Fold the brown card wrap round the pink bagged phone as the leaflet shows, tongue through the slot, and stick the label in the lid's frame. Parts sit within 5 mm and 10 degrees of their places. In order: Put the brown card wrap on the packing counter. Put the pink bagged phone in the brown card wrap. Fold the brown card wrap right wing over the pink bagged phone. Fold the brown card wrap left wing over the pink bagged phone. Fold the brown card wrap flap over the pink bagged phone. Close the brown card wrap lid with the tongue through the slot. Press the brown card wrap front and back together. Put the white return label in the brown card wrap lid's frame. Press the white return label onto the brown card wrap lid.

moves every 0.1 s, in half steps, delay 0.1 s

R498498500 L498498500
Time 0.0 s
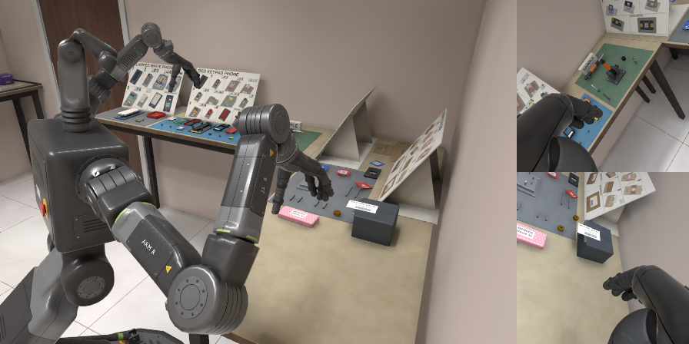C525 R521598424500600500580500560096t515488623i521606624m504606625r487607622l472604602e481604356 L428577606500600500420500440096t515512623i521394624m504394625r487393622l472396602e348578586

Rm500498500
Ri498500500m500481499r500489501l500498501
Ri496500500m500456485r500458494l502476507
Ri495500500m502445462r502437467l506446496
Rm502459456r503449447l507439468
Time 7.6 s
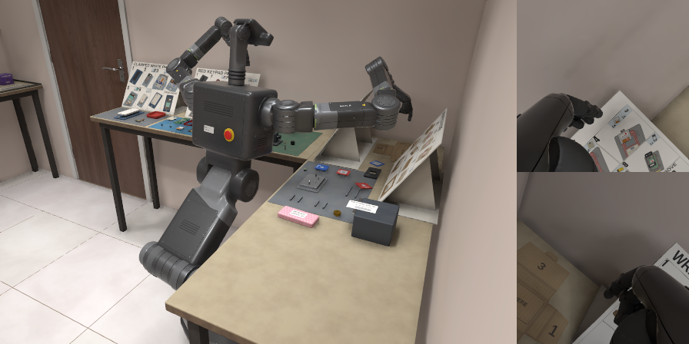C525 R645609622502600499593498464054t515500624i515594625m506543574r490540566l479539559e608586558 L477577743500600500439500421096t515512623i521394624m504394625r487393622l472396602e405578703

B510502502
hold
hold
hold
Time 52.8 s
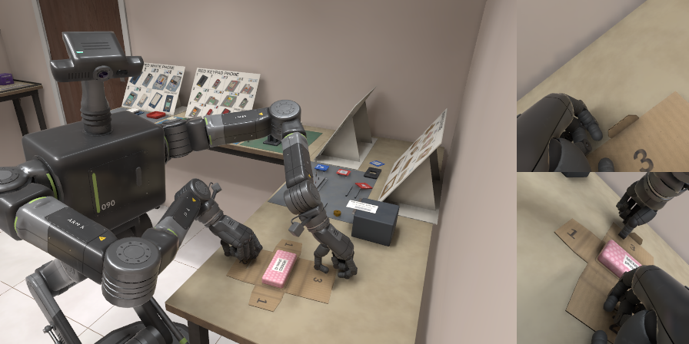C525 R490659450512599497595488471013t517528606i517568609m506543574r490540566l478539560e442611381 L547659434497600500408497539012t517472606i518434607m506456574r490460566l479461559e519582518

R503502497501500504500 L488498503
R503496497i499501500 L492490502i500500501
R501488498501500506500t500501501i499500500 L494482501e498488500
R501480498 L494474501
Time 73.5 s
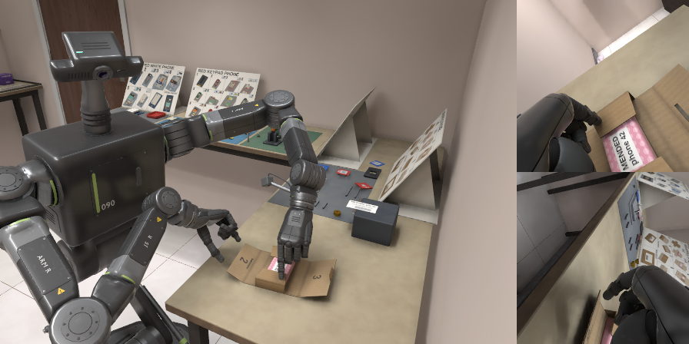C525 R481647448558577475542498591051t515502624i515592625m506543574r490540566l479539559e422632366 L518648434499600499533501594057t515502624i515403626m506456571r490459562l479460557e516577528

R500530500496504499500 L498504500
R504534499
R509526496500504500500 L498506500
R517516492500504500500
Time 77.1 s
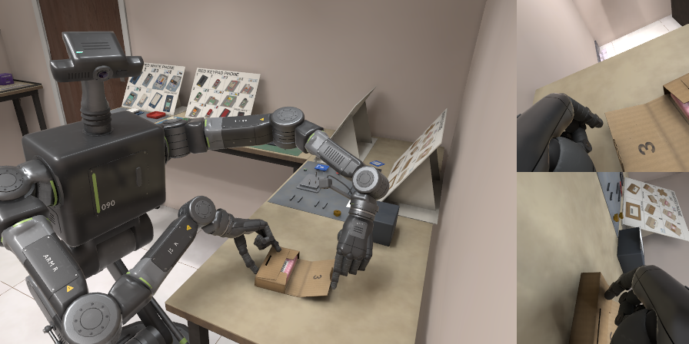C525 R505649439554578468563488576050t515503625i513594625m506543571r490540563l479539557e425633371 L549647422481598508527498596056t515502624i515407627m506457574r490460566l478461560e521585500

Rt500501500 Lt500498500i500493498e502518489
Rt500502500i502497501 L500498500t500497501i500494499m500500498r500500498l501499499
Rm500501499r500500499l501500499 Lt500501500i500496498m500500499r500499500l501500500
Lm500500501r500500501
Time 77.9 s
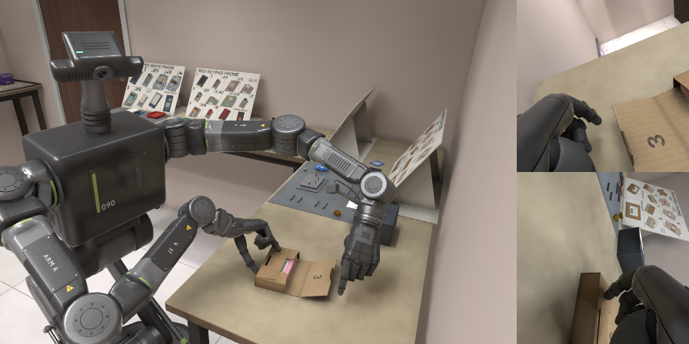C525 R505649439554578468563487576050t516504625i514593625m506544571r490540563l479539557e425633371 L551649422480598508526497596056t515501625i515404625m506456573r490460565l479461559e521588499

L496510501m500500501r500500501
hold
hold
R498498500500500500500
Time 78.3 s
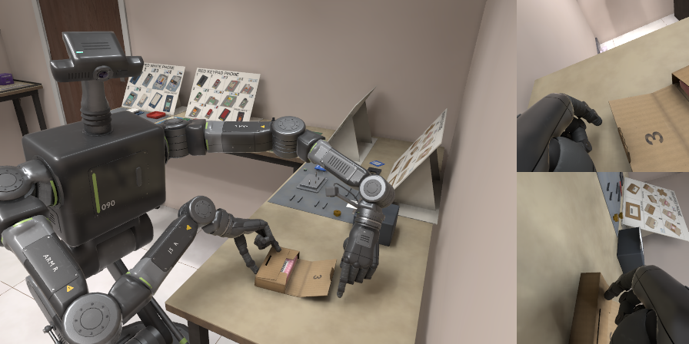C525 R505649439554578468563487576050t516504625i514593625m506544571r490540563l479539557e425633371 L550650422480598508526497596058t515503625i515404626m506456575r490460566l479460560e521589499

hold
hold
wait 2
L496498501
R496502499 L491510504500496500500
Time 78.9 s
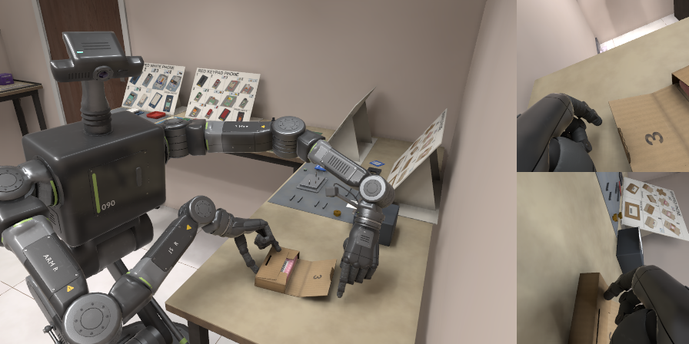C525 R505649439554578468563487576050t516504625i514593626m506544571r490540563l479539557e425633371 L550650422480598508526497596058t515503625i515404626m506456575r490460566l479460560e521589499

R495506497499498502500 L483518508500494500500
R496506499499498504500 L479506509510490498500
L477482505522488497500
L472468502531486499500
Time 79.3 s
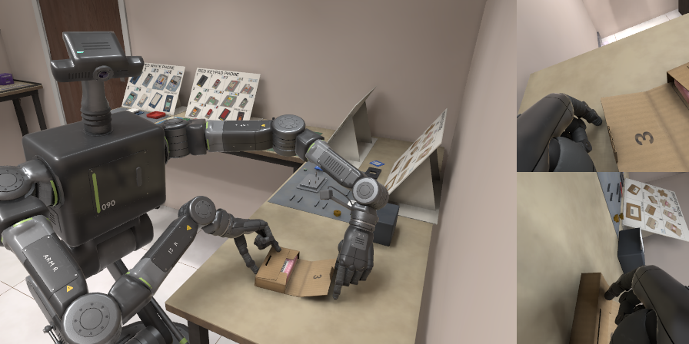C525 R505649439554578469563488577049t516504625i513593625m506544571r490540563l479539557e425633371 L547651424481597514520490598058t514503625i515404626m506456575r490460566l479460560e521586502

L466470504538484504500
L457472508540482505500
L447472512540480505500t502499500e491452478
L442478516536480506500e490454484
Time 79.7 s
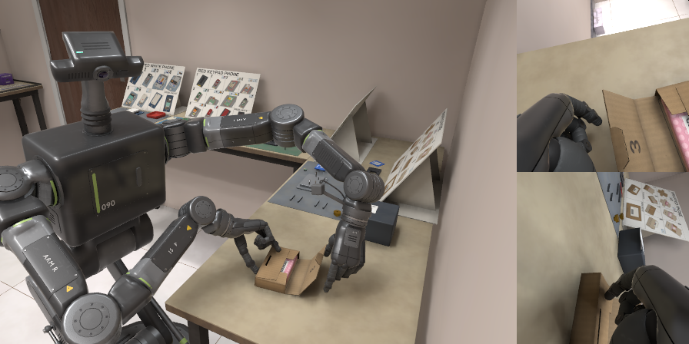C525 R505649439554578469563488577049t516504625i513593625m506544571r490540563l479539557e425633371 L539646426475590536509465593058t514503624i515404626m506456575r490460566l479460560e520577498

R496504499 L442484516532480507500e494474491
R494504499498498500500 L444494517525480509500t503499500e499496506
R490504502498496500500 L447500519516480507500
R488504503498494500500 L452506522500478502500t504500500
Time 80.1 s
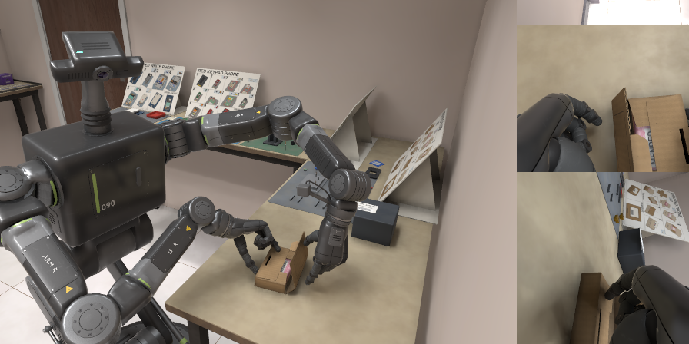C525 R505649439554578469562487577049t516504625i513593625m506544571r490540563l479539557e425633370 L528644430465581547499449586058t514503624i515404626m506456575r490460566l479460560e519574499

R488504503499492502500 L455504519485478499500
L467502516479484497500t503499500
R494502501500496500500 L476504512481490496500
R492500500503492497500 L485506506483494496500
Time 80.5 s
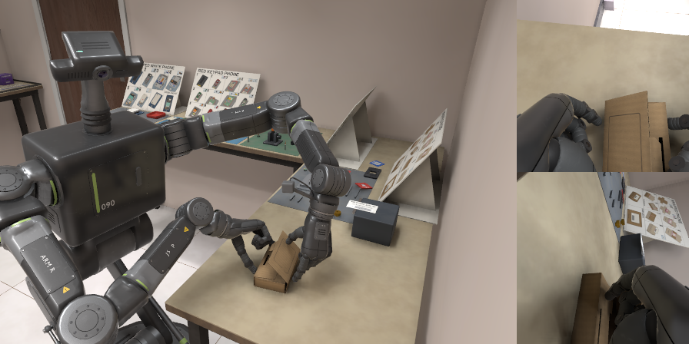C525 R504649440556578471559487579049t516504625i513593625m506544571r490540563l479539557e424633369 L521645433461586534488459591059t517504624i515404626m506456574r490460566l479460560e519574511

R489498498506486492500 L491506504485496495500t500498501
R487496497512480489500 L493504504487496497500
R485496497511474487500 L495504503489496496500t498497501
R485496497510472489500 L495504503489496496500
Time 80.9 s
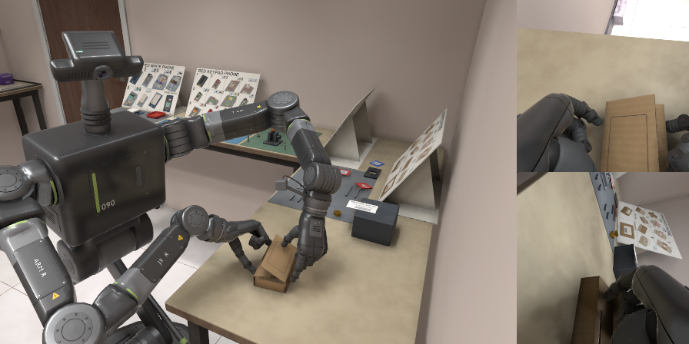C525 R502649440564575483548478585049t516504625i515592626m506544571r490540563l479539557e418634364 L520647433463589524485468593058t518503625i515404626m506456574r490460566l479460560e518575517

R487496499504476493500 L497504503491498496500t497497500
R494496499501484496500t499497499i500501499m500500504r500500502l500500502
Lt497497500
Rt498497499 L498500500498500500500
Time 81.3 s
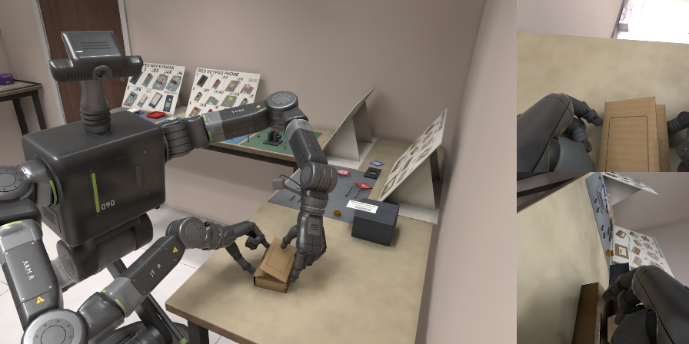C525 R501649440568573493537475589050t516503624i515591625m506544574r490540564l479539558e415632360 L520647434464591521483472594058t517503624i515404626m506456574r490460566l479460560e518576520

Rr500500502l500500501 Lt496497501
Rt498498500
Rt498499500
Lt496496500
Rt498500500
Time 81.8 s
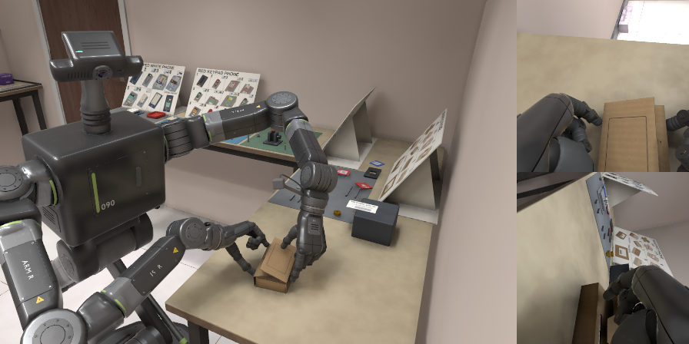C525 R501649440568573493537475589052t515500624i515592625m506544575r490540566l479539559e415632360 L519647433463591520483472595058t516503625i515404626m506456574r490460566l479460560e518576520

L498498500500500500500
hold
Rt499501500 Lt497497500
hold
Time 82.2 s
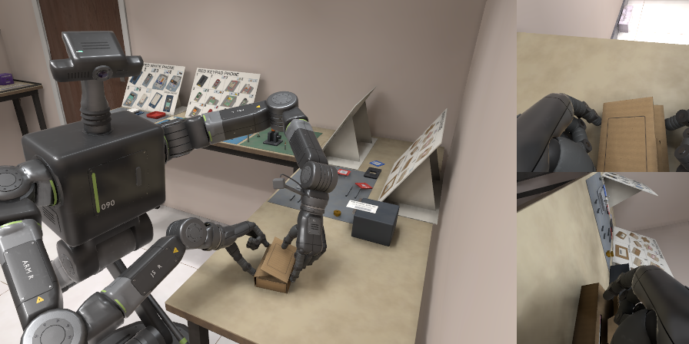C525 R501649440568573493537475589052t514500624i515592625m506544575r490540566l479539559e415632360 L519647434463591520483472595057t514502624i515404626m506456574r490460566l479460560e518576520

Lt498498500
Rt499502500 L498500500500498500500t499498500
L497502505502492500500
L497502505504492501500t500498500
L499500502509496502500t500499500
Lt501500500
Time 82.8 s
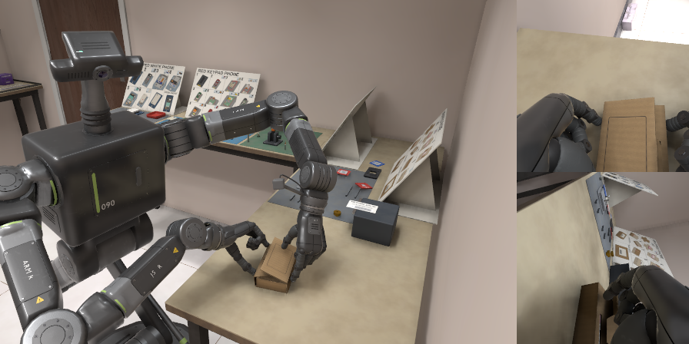C525 R501649440568573493537475589052t514501624i515592625m506544575r490540566l479539559e415632360 L519647434462590521480470593056t513501624i515404626m506456574r490460566l479460560e518575520

Rt500501501 L496500501500500500500
L496500501493500497500t501501500
L495502503491498496500
Rt500501500 L495502503493498497500t502501500
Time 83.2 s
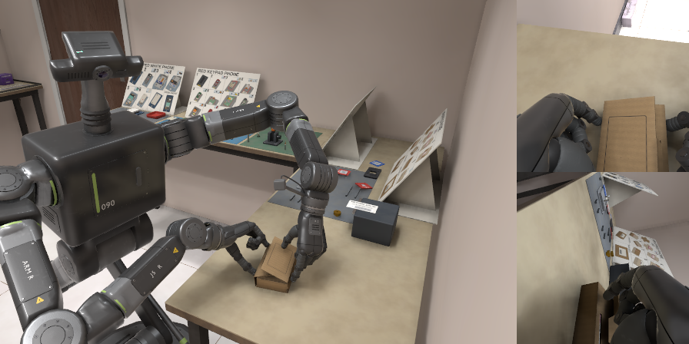C525 R501649440568573493537475589051t515502625i515592625m506544575r490540566l479539559e415632360 L520647434462590520479470593057t514502624i515404626m506456574r490460566l479460560e518576521

hold
hold
hold
L496502501496500499500t501499501
hold
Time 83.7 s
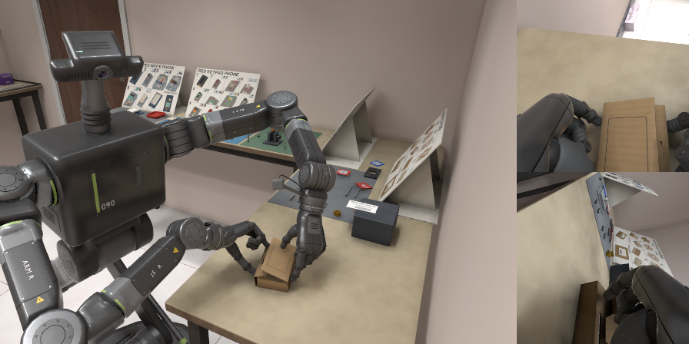C525 R501649440568573493537475589050t515502625i515592625m506544575r490540566l479539559e415632360 L519647434463591518479472594058t515503624i515404626m506456574r490460566l479460560e517576522

Rt500500499 L497502503493500497500
hold
Rt500499499 L496502501496500499500t501498500
hold
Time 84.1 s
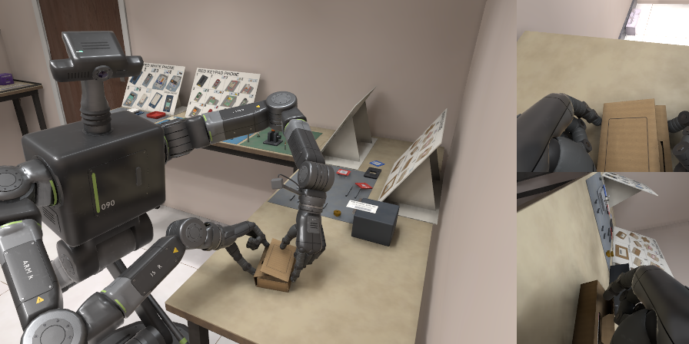C525 R501649440568573493537475589051t515502624i515592625m506544575r490540566l479539559e415632360 L519648434463592516478475594058t515503625i515404626m506456574r490460566l479460560e517577523

hold
hold
Rt500500501 L498502500496500499500
Lt500497501
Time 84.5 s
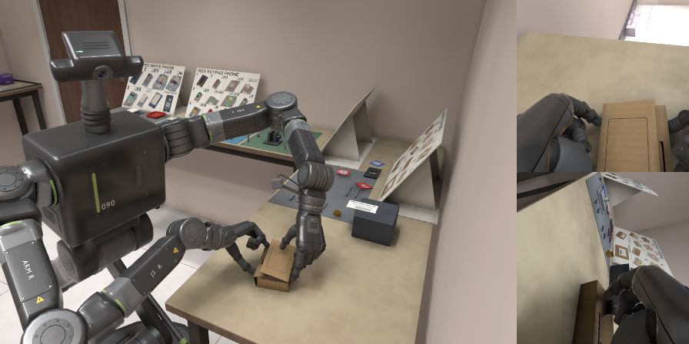C525 R501649440568573493537475590051t516501624i515592625m506544575r490540566l479539559e415632360 L519648434463592515479476595059t516504624i515404626m506456574r490460566l479460560e517577524

L497502503494502499500
Rt499500500 L497502503493502497500t499496501
R500498500 L497504503493500497500t499496500
hold
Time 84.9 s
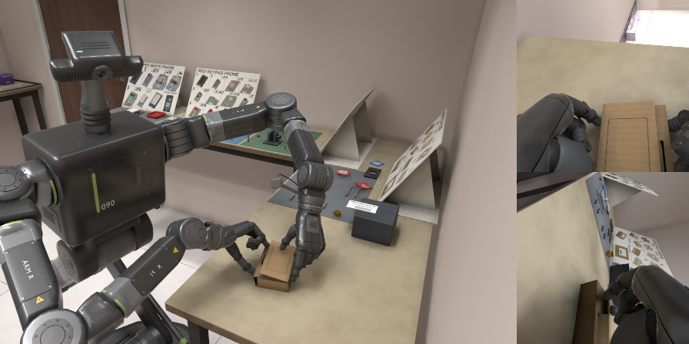C525 R501649440568573493537475589051t516501625i515592625m506544575r490540566l479539559e415632360 L519648434464593512479480596058t516503625i515404626m506456574r490460566l479460560e517578525

L498504500496500499500t498496500
hold
Rt498501500
hold
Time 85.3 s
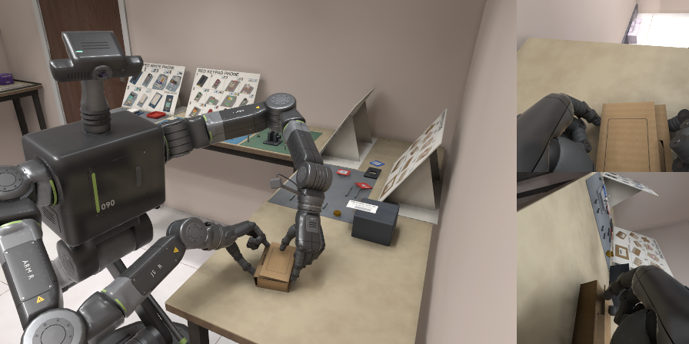C525 R501649440568573493537475589052t516501624i515592625m506544575r490540566l479539559e415632360 L519648434464593510479481596058t516503624i515404626m506456574r490460566l479460560e517578526

hold
R493498497500486500500 L497504505496496499500t498496501
R489498496498476500500 L496504509494494499500t497496501
R493496496498480500500t498501500 L496506507494496499500
R498496499500490500500 L497508505494500499500t497497500
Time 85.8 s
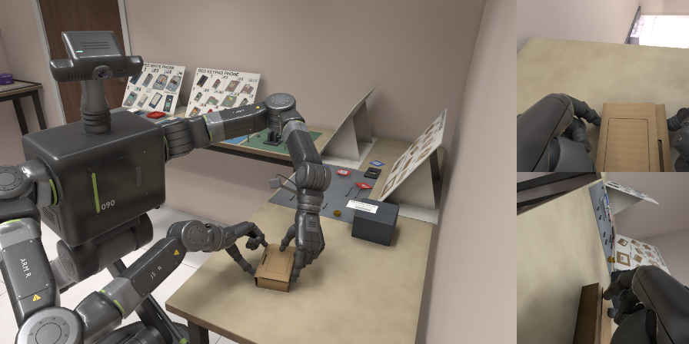C525 R500649440568573499528476593051t515502624i515592625m506544575r490540566l479539559e415626356 L519648435464593507476483596056t515501625i515404626m506456574r490460566l479460560e516579528

hold
L497510505496500499500
Lt497497500
Lt497497500
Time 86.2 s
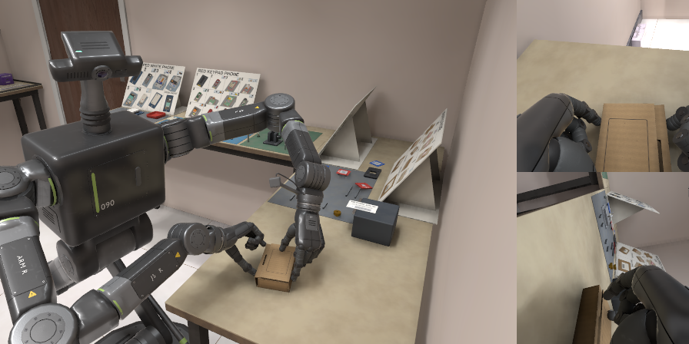C525 R500648440568574500526475593051t516502624i515592625m506544575r490540566l479539559e415625356 L519648435465593506476485596057t516502624i515404626m506456574r490460566l479460560e516579529

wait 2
R500498500500498500500 L497506503t496497500
R500498498500496500500t497501499 L497504505500498500500
R501498498500494498500 Lt496498500
R501498498500492498500 L495502503
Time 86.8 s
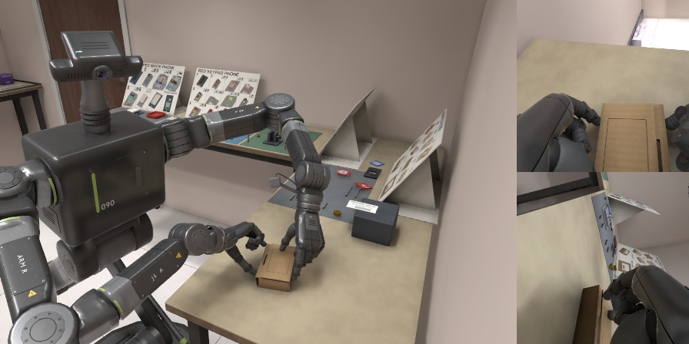C525 R500648440568574502524475594051t516501624i515592625m506544575r490540566l479539559e415624355 L519648435464593506476484596057t515501624i515403625m506456574r490460566l479460560e516579529

hold
R500498500500496500500t496502500
L496504501t497499500
R500498500
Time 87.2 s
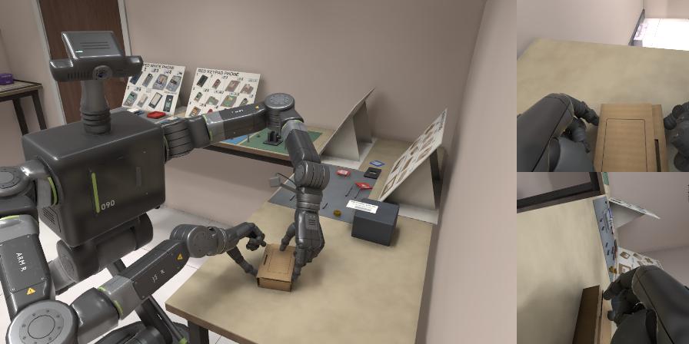C525 R500648440568574503522476594052t516501624i515592625m506544575r490540566l479539559e415622354 L519648435464593506475485596057t514501624i514403625m506456574r490460566l479460560e516579529

Lt498500500
Rt495502501 Li502502500
hold
R496498501 L499502502500498500500
R492496502498500500500t495502500 L505496503502490500500
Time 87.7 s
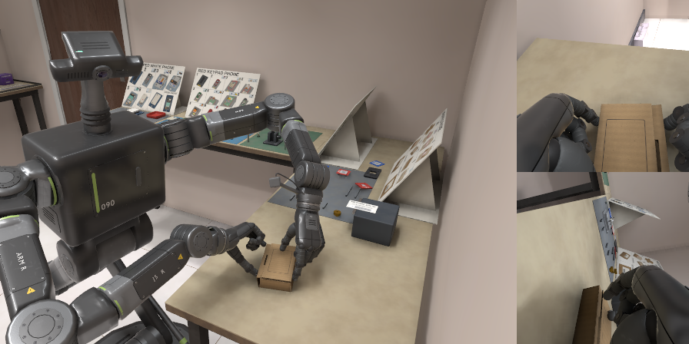C525 R500648440568574503522476594051t515502625i515592625m506544575r490540566l479539559e415622354 L520648435464593506474484595057t514502624i514404625m506456574r490460566l479460560e516579529

R484486504494504501500t495502500 L509484502501488498500t498500501i502501501e497486505
R472472511489508505500 L506464501497492497500e494484512
R462458513487510505500t502499500e510492506 L502448500493498497500t502501500e491484516
R460448511487512505500t504498500e524478507 L498442500i499500500
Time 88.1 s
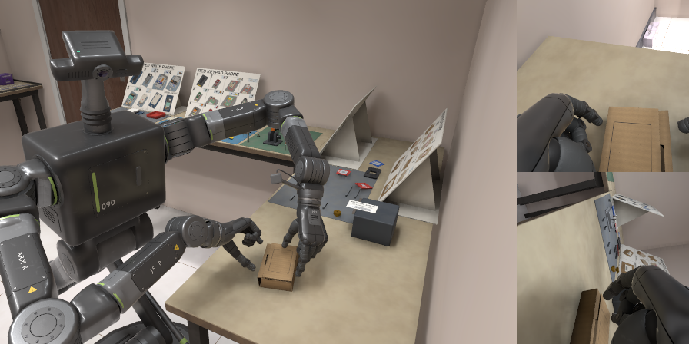C525 R496644441566575496527482595049t511503625i515592625m506544575r490540566l479539559e417621355 L521643436465594503469486594057t513502625i516405626m506456574r490460566l479460560e515576531

R467456508491510504500 L498452500i499499500
R482474504 L498474500
hold
hold
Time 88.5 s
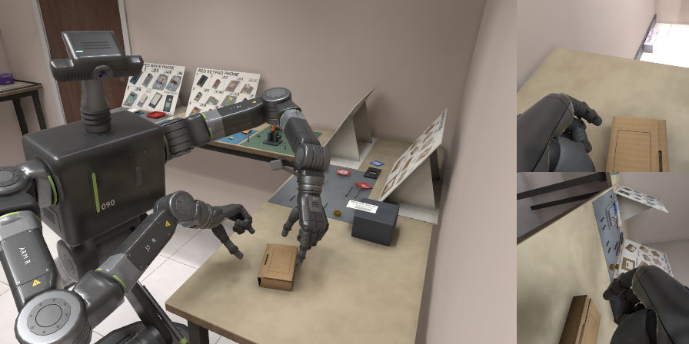C525 R492638442564576490531486594051t515502625i515592625m506544575r490540566l479539559e420618356 L521637436465594502469486594058t515503624i515404626m506456574r490460566l479460560e514575533

hold
R508498500502518508500t500497499i500503500 L518478514498502499500
R520500499504536518500t500491499i500509500 L538458532498504499500
R531502499508550525500t500487499i500513499 L554446555
R536502496511558528500t500489499 L558448571500500500500e479502544
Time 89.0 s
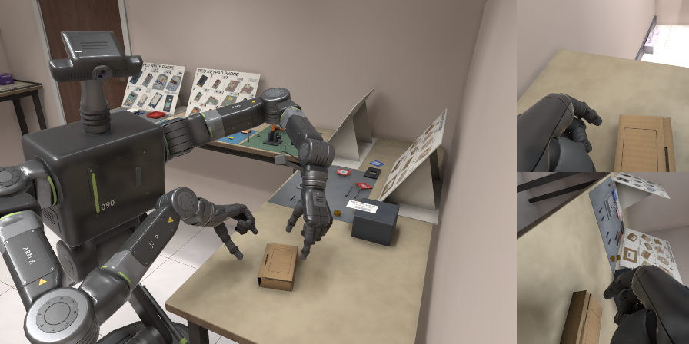C525 R494639441556581482546488588060t515496624i515599625m506544575r490540566l479539559e425619361 L527632440466594502470488595058t515503624i515404626m506456574r490460566l479460560e512576537

R537502493515564527500 L549458569500498500500e482502537
R536502494518564525500 L533470554502498500500e486504528
R535502492521564522500e540488546 L515484529e493502514
R535504490523564521500e538460532
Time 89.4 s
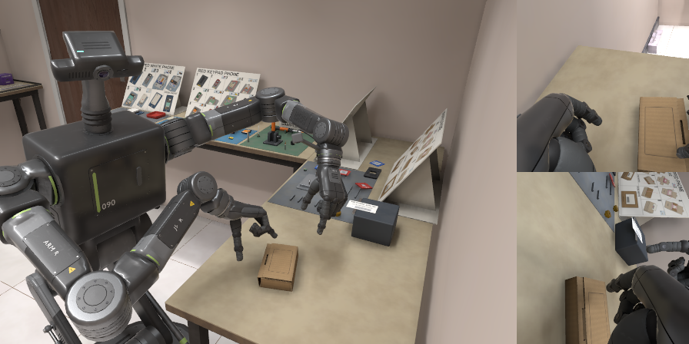C525 R501640440528592474581492558072t515488623i515605624m506544575r490540566l479539559e434619372 L536625453466594501469488594058t515503624i515404626m506456574r490460566l479460560e509577543

R537502489524564517500e536440520 L498498500
R535504490526562514500e531436517
R534502488529562512500e524438515
R532502488530562507500e520444514
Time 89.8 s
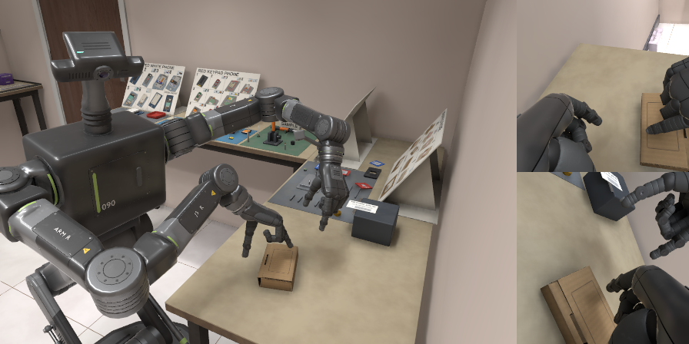C525 R508642438506598483599497516072t515488623i515605624m506544575r490540566l479539559e440607376 L536625453466594502469487594058t515503624i515404626m506456574r490460566l479460560e509576543

R526502490526554504500e515456511
R519502494521540501500e511470510
R511500495512522499500e506484507
R501498498504508499500
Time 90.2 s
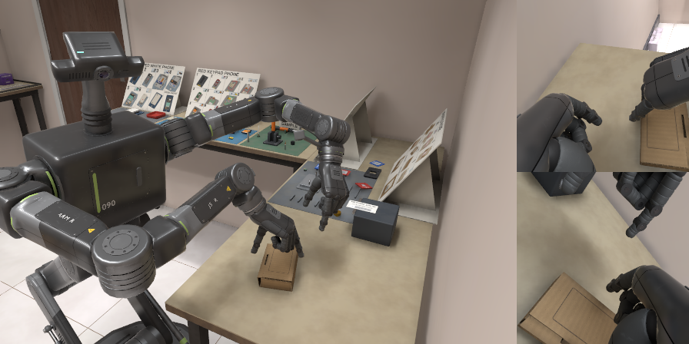C525 R514643437500600499598500482072t515488623i515605624m506544575r490540566l479539559e442600377 L536625453466594502469487594058t515503624i515404626m506456574r490460566l479460560e509576543

hold
hold
hold
R498514499
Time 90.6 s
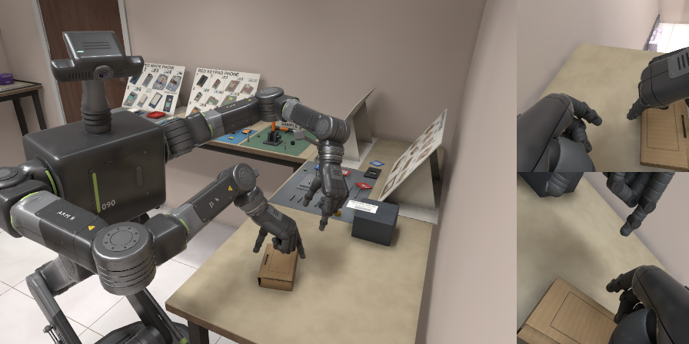C525 R514643437500600500598500481072t515488623i515605624m506544575r490540566l479539559e442600377 L536625453466594502469487594058t515503624i515404626m506456574r490460566l479460560e509576543

R498530499
R498534499
R498526500
R498518500
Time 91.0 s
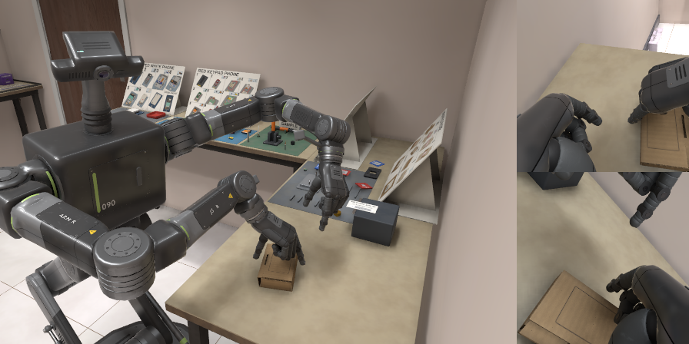C525 R514649437500600500598500481072t515488623i515605624m506544575r490540566l479539559e442604377 L536625453466594502469487594058t515503624i515404626m506456574r490460566l479460560e509576543

R498510499
R498502499
hold
hold
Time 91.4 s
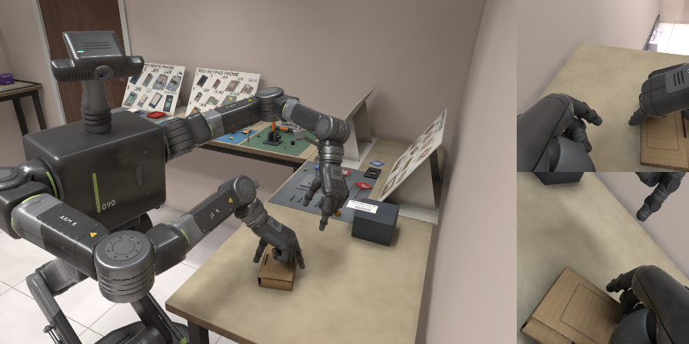C525 R514650437500600500598500481072t515488623i515605624m506544575r490540566l479539559e442605377 L536625453466594502469487594058t515503624i515404626m506456574r490460566l479460560e509576543

Rt500507502i500498501
Rt500513502i500493502
Rt500515501i500489501
Rt500511500i500488501
Rt500498500i500498500
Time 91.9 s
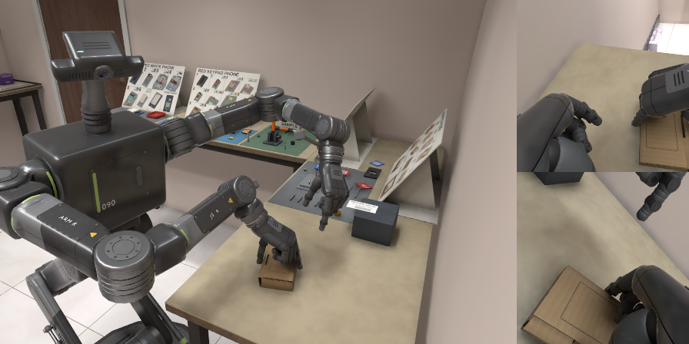C525 R514651437500600500598500481056t515500625i515597626m506544575r490540566l479539559e442605377 L536625453466594502469487594058t515503624i515404626m506456574r490460566l479460560e509576543

Rt500504502i500497502m500500498r500500498l500500499
Rt500512502i500491503m500500497r500500497l500500497
Rt500515501i500488502m500500497l501500497
Rm500500497r500500497
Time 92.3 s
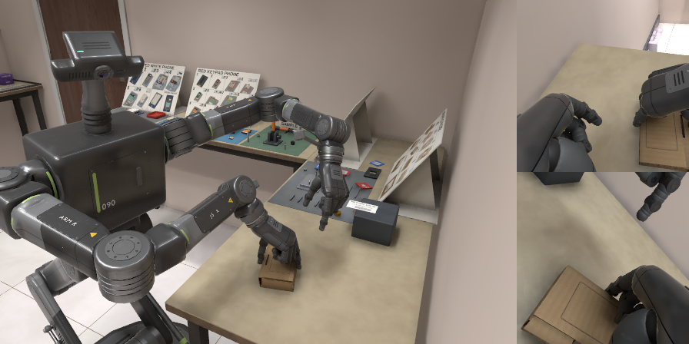C525 R514650437500600500598500481055t515500625i515597626m506544572r491540564l479539557e442605377 L536625453466594502469487594058t515503624i515404626m506456574r490460566l479460560e509576543

Rt501512501i501488502m500500497r500500497l501501498
Rt501513500i501488501m500500497l500500498
Rm500500497r500500497l500500498
Rm500500497l500500498
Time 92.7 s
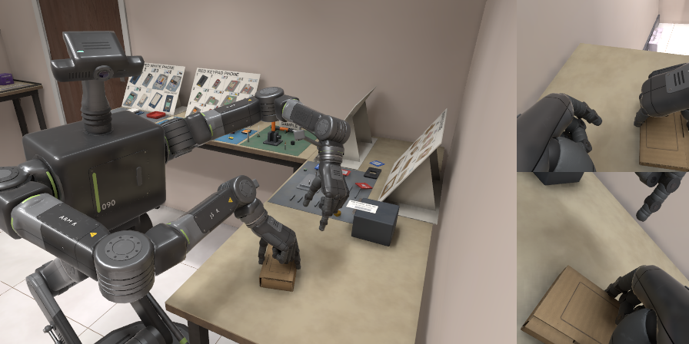C525 R514650437500600500598500481052t515502625i515594627m506544569r491540561l479540555e442605377 L536625453466594502469487594058t515503624i515404626m506456574r490460566l479460560e509576543

Rm500500497r499500497l500501498
Rt500506501i500494501m500500499r500500499l500500499
Rt500499500i500499500m500500502r500500501l500500501
Ri500501500
Rt500499500i500501500
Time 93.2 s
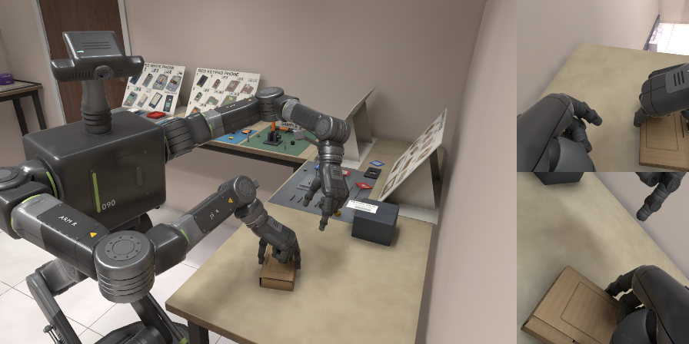C525 R514650437500600500598500481054t515500625i516595626m506544567r491540559l479540553e442605377 L536625453466594502469487594058t515503624i515404626m506456574r490460566l479460560e509576543

Rt500498500i500502500r500500501
hold
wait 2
R498488500
R498470500
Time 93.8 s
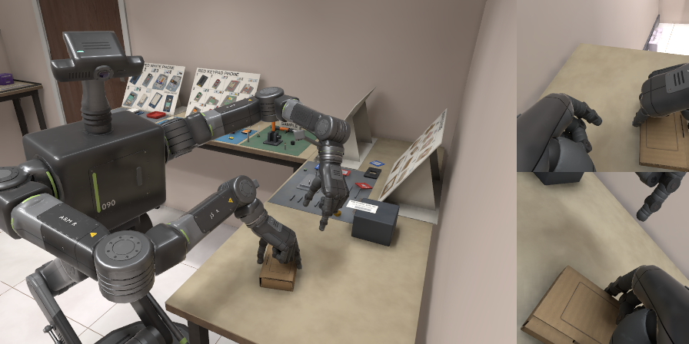C525 R514650437500600500598500481058t515498625i515598626m506544568r491540561l479540554e442605377 L536625453466594502469487594058t515503624i515404626m506456574r490460566l479460560e509576543

R498448500t500497500i500501500m500500501r500500501l500500501e506458499
R496432499t500496500m500499503r500500502l500499502e506434499
R496438499t500496499i500502499m500499504r500501504l500499504e504440499
R496464501m500500504l500499504
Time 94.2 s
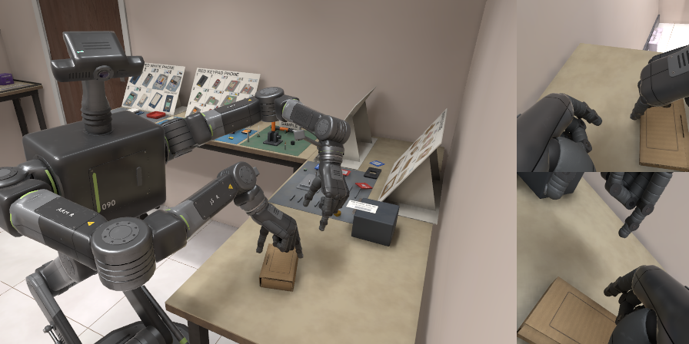C525 R514639437500600499598500481061t515494625i515598626m506543571r491540563l478539556e443595377 L536624453466594502469487594058t515503624i515404626m506456574r490460566l479460560e509576543

Rt500498499i500503499m500500503r500500502l500500502
Rr499500502l500500501
Rt500499500
R498500499t500497500i500506498l501500501
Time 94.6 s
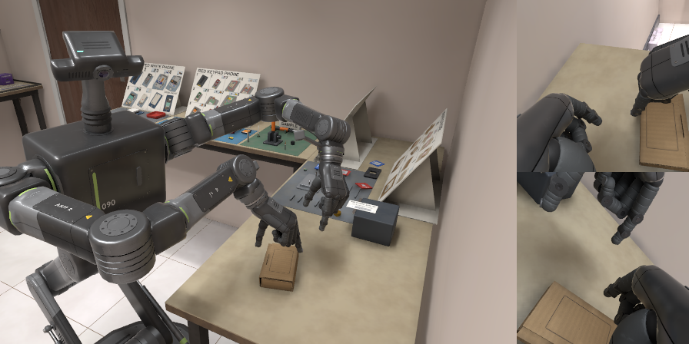C525 R514638437500600500598500481063t515493624i515598626m506543574r490540566l478539559e443594377 L536625453466594502469487594058t515503624i515404626m506456574r490460566l479460560e509576543

R500518500t500497500i500507498
R500540500500502500500
R500550502t500499500
R498548500t500502500i500499500
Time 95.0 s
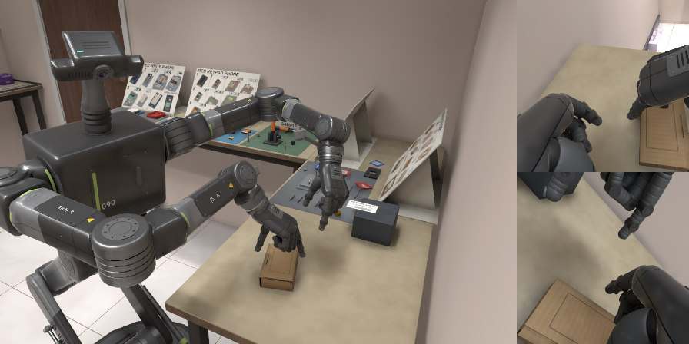C525 R514644437500600500598500480069t515490624i515604624m506543574r490540566l479539559e443598377 L536625453466594502469487594058t515503624i515404626m506456574r490460566l479460560e509576543

R498534500
R496522499t500502501
R498508499
hold
